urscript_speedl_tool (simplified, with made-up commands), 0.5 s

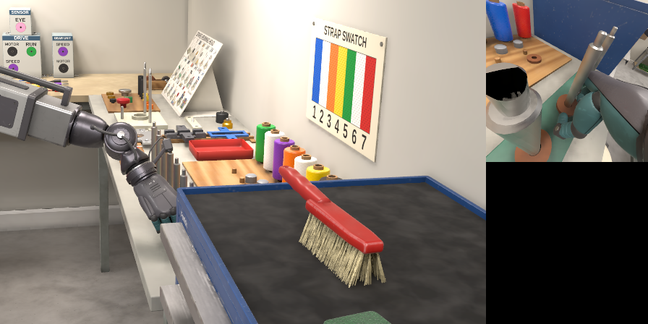R -102 570 1387, 34 92 20, 51 0 -86, 18, tips 17 21 105, 17 75 105, 7 33 76, -8 29 68, -17 31 61. Base. Camera 589, 1 28 96, 100 -4 0

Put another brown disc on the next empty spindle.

speedl(in_tool([0.002, 0.000, -0.003, 0.00, 0.00, 0.00]), a=5)
rq_move(196)
set_thumb([-0.001, -0.010, 0.004])
set_index([-0.001, 0.011, 0.001])
set_middle([0.000, 0.000, -0.002])
set_ring([0.000, 0.000, 0.000])
set_little([-0.001, -0.001, -0.004])
set_base([0.000, 0.000, 0.000])
